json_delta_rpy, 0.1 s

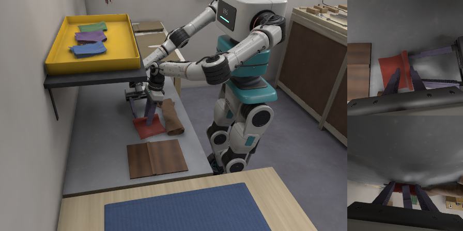R 541 111 19, -9 87 -48, -99 -10 1, 70. L 534 142 25, 24 5 -97, 12 -99 -2, 34. Base. Camera 657 1172 756, -19 -80 -56, -97 22 1

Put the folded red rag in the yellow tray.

{"left": {"position": {"x": -0.2, "y": -1.0, "z": -2.3}, "rotation": {"roll": 0.3, "pitch": 0.0, "yaw": 0.2}}}
